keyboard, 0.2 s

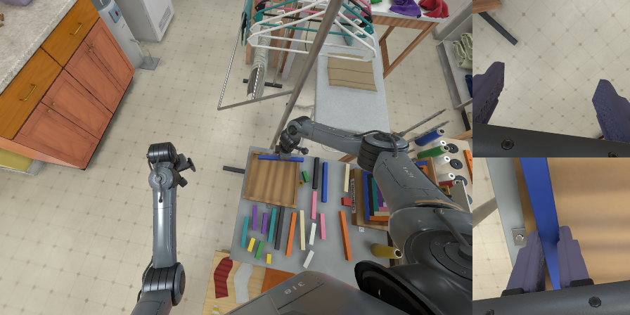R 239 905 353, 4 100 -1, -9 0 -100, 18. L -230 734 216, 0 100 0, -91 0 -41, 94. Base. Camera 1863, 0 93 36, 100 0 0

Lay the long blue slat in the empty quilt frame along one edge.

R> a15 f7 w6 e4 x18
